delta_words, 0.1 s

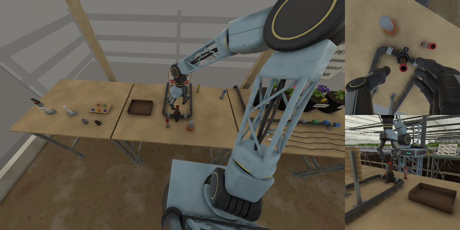R 43 639 565, 0 100 -1, -95 -1 -31, 62, tips 0 -44 176, 30 41 178, 0 42 178, -30 41 178. Camera 817, 0 81 59, 100 0 0

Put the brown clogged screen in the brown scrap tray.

R left 4 down 1 away 4 cw 2 open 1t500500500i500500500m500500500r500500500
